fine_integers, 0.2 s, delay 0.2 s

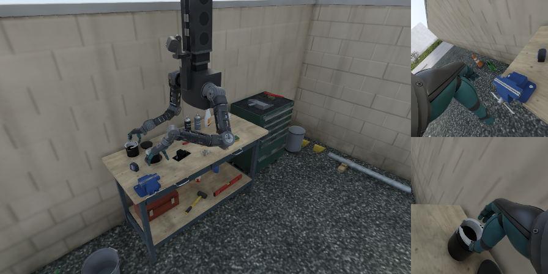R 461 -301 1057, 18 -24 -95, 59 -75 30, 64, tips 15 7 124, 21 86 125, 4 86 125, -12 86 122. L 538 264 1213, 0 -1 -100, -93 37 -1, 96, tips 15 12 123, 21 -106 124, 4 -106 125, -13 -107 122. Base. Camera 1060 1344 2096, -55 -65 -52, -76 65 0
46091,-30148,105694,26946,9325,1396,6368,1473,727,12442,2113,8585,12526,379,8606,12533,-1209,8641,12173,53847,26416,121293,17573,-26016,125,9600,1505,1198,12309,2110,-10565,12424,397,-10618,12530,-1254,-10691,12154,0,0,0

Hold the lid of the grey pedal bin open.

45891,-30204,100060,26953,9323,1403,6137,1474,968,12442,2112,8344,12525,380,8365,12534,-1208,8400,12173,53823,26423,121287,17571,-26015,121,9600,1504,1197,12309,2111,-10565,12424,396,-10618,12530,-1256,-10691,12154,-9,1,0
